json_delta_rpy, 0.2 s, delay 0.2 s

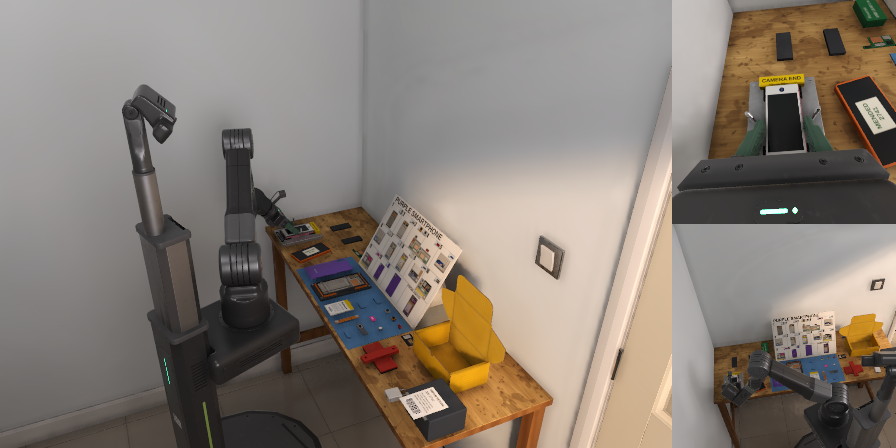R 547 411 42, 65 -22 -72, -31 -95 1, 54. Base. Camera -641 -1240 1195, 57 66 -49, 75 -66 -1

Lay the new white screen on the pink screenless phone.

{"arm": {"rotation": {"roll": -0.2, "pitch": 0.0, "yaw": 0.2}, "grip": 0.63}}
